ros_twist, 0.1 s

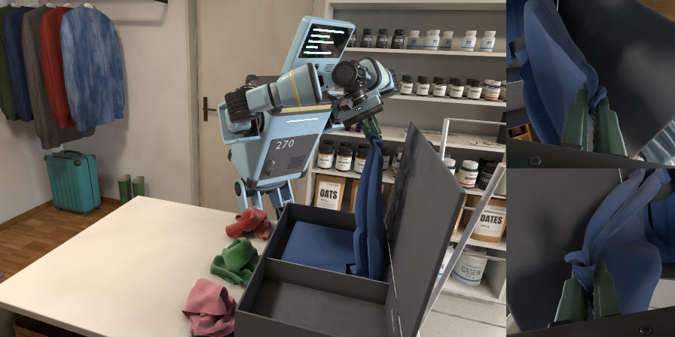R 632 -135 1225, 47 28 -84, -64 -55 -54, 7. L 549 -33 1226, 60 7 -79, 63 56 53, 7. Base. Camera 1216 -910 1467, -79 50 -35, 52 85 4

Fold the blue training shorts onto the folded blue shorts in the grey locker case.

right_twist: {linear: {x: -0.089, y: -0.066, z: -0.016}, angular: {x: -0.09, y: 0.11, z: 0.03}}
right_gripper: {position: 0.005}
left_twist: {linear: {x: -0.085, y: -0.063, z: -0.013}, angular: {x: -0.12, y: 0.14, z: 0.00}}
left_gripper: {position: 0.006}
cmd_vel: {linear: {x: 0.000, y: 0.000}, angular: {z: 0.00}}
